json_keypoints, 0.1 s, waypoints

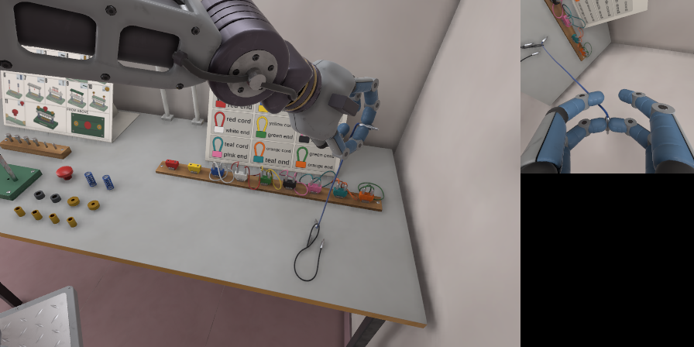R 926 2 378, 82 4 -57, 54 29 79, 19, tips 18 -11 141, 18 24 147, -18 9 130, -18 -9 131. Camera 601 -259 622, 38 63 -67, 87 -49 3
{"arm": {"points": [827.9, -3.5, 446.4, 915.4, -4.0, 362.0, 936.7, 7.4, 393.2], "thumb": [18.3, -11.3, 141.1], "index": [18.4, 24.2, 146.8], "middle": [-18.4, 8.7, 130.2], "ring": [-18.4, -8.8, 130.6]}}

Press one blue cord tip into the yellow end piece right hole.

{"arm": {"points": [816.6, 4.3, 465.3, 917.9, 15.3, 399.1, 933.4, 0.2, 431.9], "thumb": [18.3, -10.9, 140.8], "index": [18.4, 24.3, 146.8], "middle": [-18.4, -19.5, 106.7], "ring": [-18.4, 20.2, 106.1]}}
